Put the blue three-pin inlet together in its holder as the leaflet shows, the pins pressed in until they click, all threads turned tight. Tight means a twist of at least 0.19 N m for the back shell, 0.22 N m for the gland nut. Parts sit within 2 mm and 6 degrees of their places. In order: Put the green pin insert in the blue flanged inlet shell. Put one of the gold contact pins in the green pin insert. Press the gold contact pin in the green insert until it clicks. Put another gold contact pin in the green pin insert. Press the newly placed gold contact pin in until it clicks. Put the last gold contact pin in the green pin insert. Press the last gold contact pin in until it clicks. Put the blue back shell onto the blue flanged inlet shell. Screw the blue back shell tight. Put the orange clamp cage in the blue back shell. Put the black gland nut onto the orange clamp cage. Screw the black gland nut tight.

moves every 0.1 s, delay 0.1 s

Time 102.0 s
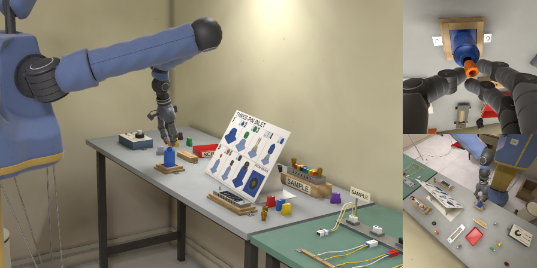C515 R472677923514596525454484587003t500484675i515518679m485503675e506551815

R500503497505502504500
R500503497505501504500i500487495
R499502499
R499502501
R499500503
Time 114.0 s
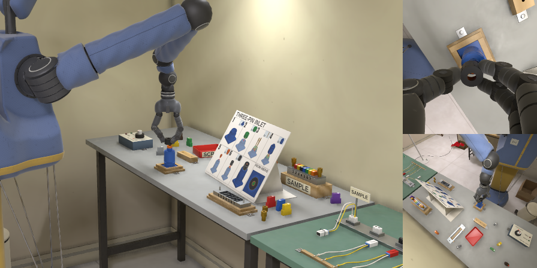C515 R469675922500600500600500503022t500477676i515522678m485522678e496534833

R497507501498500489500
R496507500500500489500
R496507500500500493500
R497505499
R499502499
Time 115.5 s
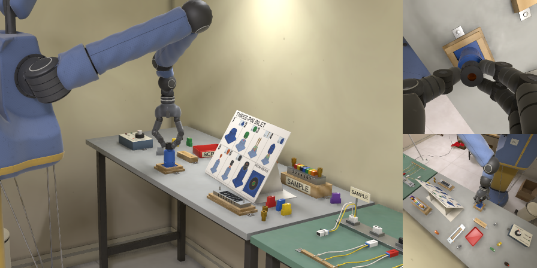C515 R470681923502600498600498503022t500478676i515522678m485522678e497537836

hold
R499500500500506500500e500501501
R499501500500513500500
R498501500500523500500
R498501500500532500500
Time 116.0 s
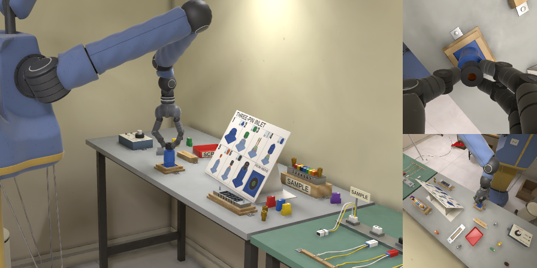C515 R470681923502600498599498486022t500478676i515522678m485522678e497538835

R499501501500541500500
R499501501500548500500e506515498
R499501501500552500500
R499501501500552500500
R499501501500552500500e507517496
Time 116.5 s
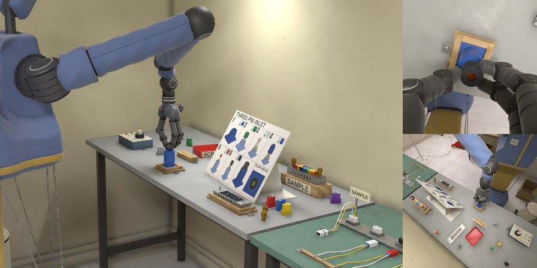C515 R470681923499600497557498418022t500478676i515522678m485522678e500545833

R499501501500552500500
R499501501500552500500
R500501501500552500500e507516493
R500501500500552500500
R499501500500552500500
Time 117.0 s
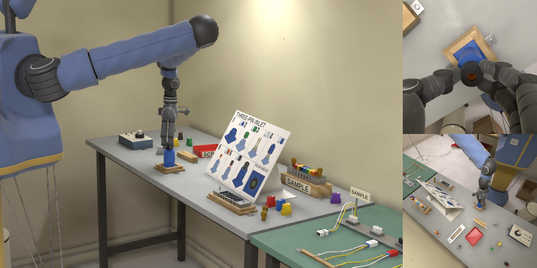C515 R471681923497600499469498405022t500478676i515522678m485522678e503551830

R500501500500553500500e506516492
R500501500500553500500
R499501499500552500500e505514492
R499501499500552500500
R499501499500551500500e504513494
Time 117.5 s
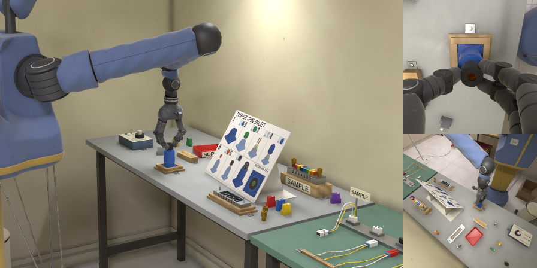C515 R471681923497600501409498460022t500478676i515522678m485522678e506557826

R499501499500550500500
R499501499500550500500
R499501499500550500500e503511496
R499501499500550500500
R498501499500549500500
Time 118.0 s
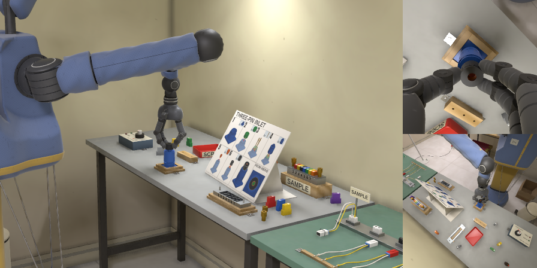C515 R472681922499600503415498553022t500478676i515522678m485522678e507562824

R498501499500549500500e502510499
R498501499500550499500
R498501500500550499500
R497501500500550500500e502510501
R498501500500550500500
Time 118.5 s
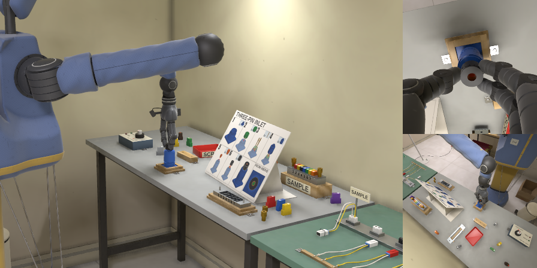C515 R471681922502600502487498599022t500478676i515522678m485522678e508566824

R497501500500549500500e501508503
R497501500500546500500e499499504
R497501500500541500500m500483493e495480507
R498501500500531499500e493473508
R498501500500516499500
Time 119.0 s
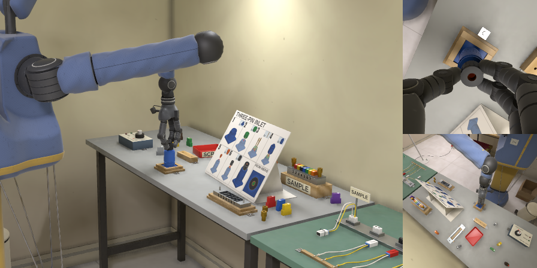C515 R471681922503600501558498582021t500478676i515522678m485521677e506560827

R499501500500505500500
hold
hold
R499499500
hold
hold
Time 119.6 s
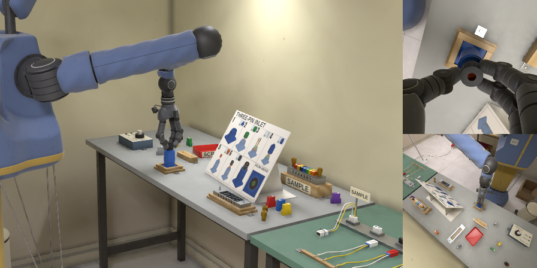C515 R471681922503600500561498579021t500477676i515522678m485522677e506560827

hold
R499499500
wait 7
R499500500t500518493i500485495m500485495
R498501500500499500500t500507497i500494498m500494498
R499501500500496500500t500499500i500501500m500501500
R499501500500492500500t500498500i500502500m500502500
R499501499500482500500t500497500i500503500m500503500
R499500499500470500500t500497500i500503500m500504500e499496498
R499498500500460500500m500503500
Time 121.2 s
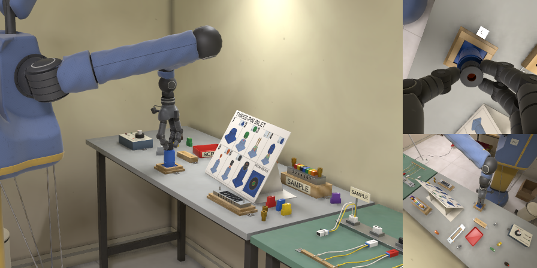C515 R471682922502600501545498589028t500474676i515525678m485524677e506559827

R499497501500454500500i500501500m500501500
R500498500499451500500t500499500i500501500m500501500e499494499
R500498501499450500500t500499500
R500498501500450500500t500499500i500501500e498492499
R500499501500451500500t500499500m500501500
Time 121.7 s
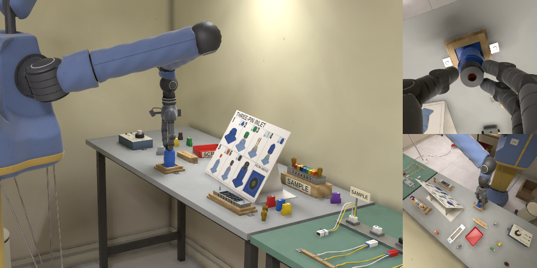C515 R471681922501600501472499596032t500472676i515527678m485527678e505555827

R499498501500451500500e497491501
R499498501499450499500
R499497502500450499500
R499498501499451500500e497491503
R499499501499451500500
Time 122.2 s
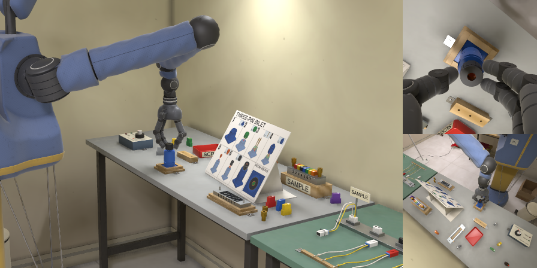C515 R471681923499600502405499530034t500471676i515528678m485528678e503549828

R499498501500450499500e495489506
R498498502500450499500
R498497501500450499500e495489505
R498498501500451500500
R498498501500451500500e495489504
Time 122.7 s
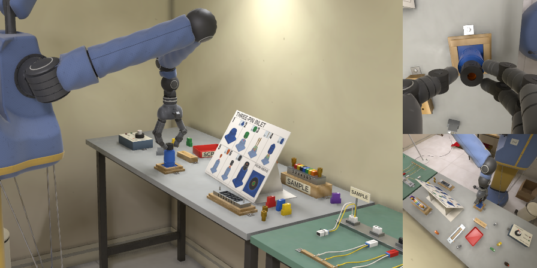C515 R471681923500600501417500444034t500471676i515528678m485528678e500543831

R498499500500450499500
R497498501500450499500e494489506
R498498500500451500500
R497499500500451500500e494489506
R498499500500450500500
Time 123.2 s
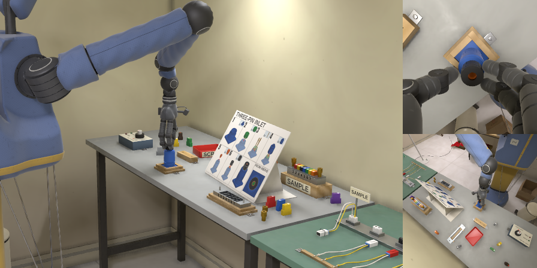C515 R471681923500600500482500402034t500471676i515528678m485528678e498538834

R497498501500450500500
R497499499500450500500e493490506
R497499499500452500500
R498498499500458500500e504508497
R498498499500466500500e515527489
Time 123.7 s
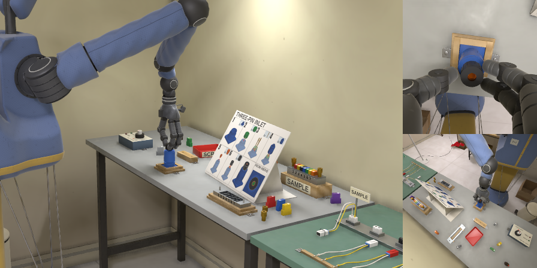C515 R470681923499600500571500429034t500471676i515528678m485528678e494532836

R500500499500480500500e514525490
hold
R498498501
hold
hold
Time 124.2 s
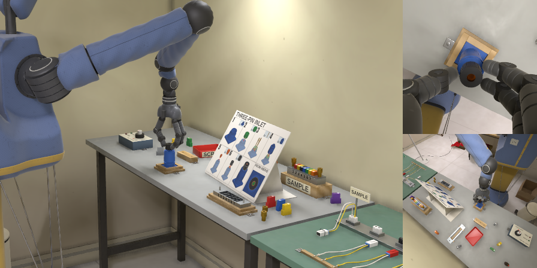C515 R470681923499600500586500449034t500471676i515528678m485528678e497538834

hold
Rt500504500i500495500m500496500e504508498
Re506512496
Rt500504500i500495500e507515495
Rt500504500i500495500m500496500e506514496
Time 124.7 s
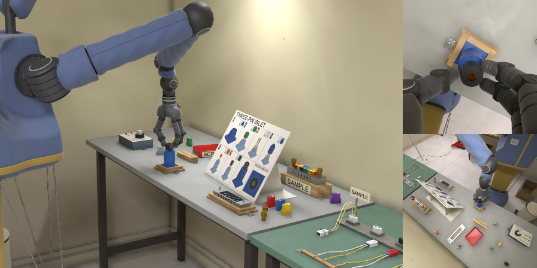C515 R470681923499600500586500448027t500474676i515524678m485525678e499541833

R498499500t500504501i500501500
R498500500500501500500t500499500m500500501
R498501500500502500500t500507497i500493497m500495498
R499501500500504500500t500515494i500485495m500488496
R499500501500509500500t500515494i500485495m500487495
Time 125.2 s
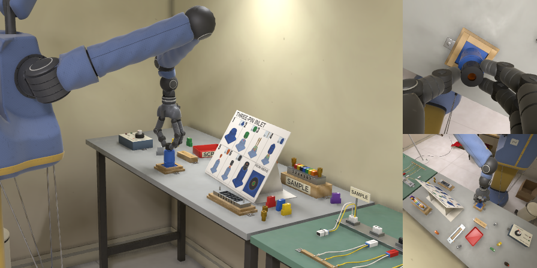C515 R470681923499600500585500447024t500477676i515523678m485523678e500543832

R499500501500516500500t500513495i500487496m500489496
R499500501500527499500t500515494i500487496m500489496
R500500501500535499500t500517494i500485496m500487496
R500500501500542500500t500519493i500484495m500485495e505512497
R500500501500546500500t500520492i500483494
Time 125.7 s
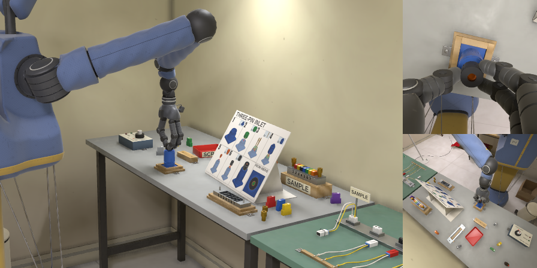C515 R471681923500600500555500416022t500478676i515522678m485522677e502547831

R500500501500548500500
R501500500501549500500e505513495
R501500500501549500500
R500500500500549500500
R500500499500548500500e502506498
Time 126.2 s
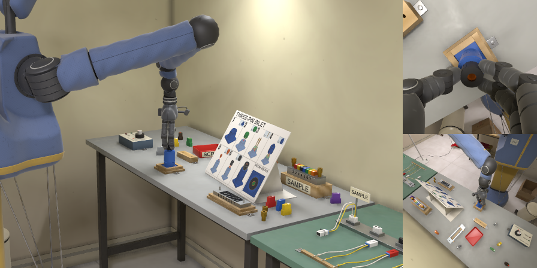C515 R471681923499600500472500404022t500478676i515522677m485522677e504553829

R501500499500547500500e501502497
R500500499500547500500
R500500499500548500500e504512496
R500500499500548500500
R500500498500549499500e504511496
